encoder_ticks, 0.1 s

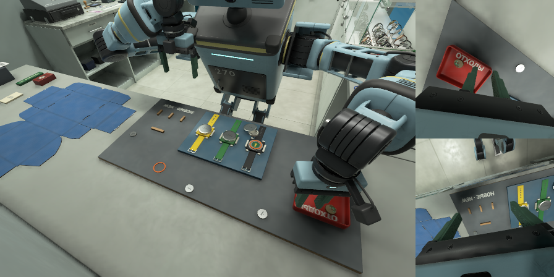R joints 128 31 -57 126 -63 115 -78, 341 -129 180, 0 0 -100, 0 100 0, 110. L joints 136 49 -99 78 -81 94 50, 595 358 68, 0 0 -100, 35 -94 0, 32. Torso joints 326. Base. Camera 869 262 493, -61 -35 -71, -45 89 -5
3508,2399,1397,3476,1330,3358,1163,110,3598,2601,926,2937,1123,3114,2615,32,326,0,0,2048

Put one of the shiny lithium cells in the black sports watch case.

3508,2400,1398,3476,1330,3358,1163,110,3581,2515,933,2877,1126,3105,2705,32,326,0,0,2048
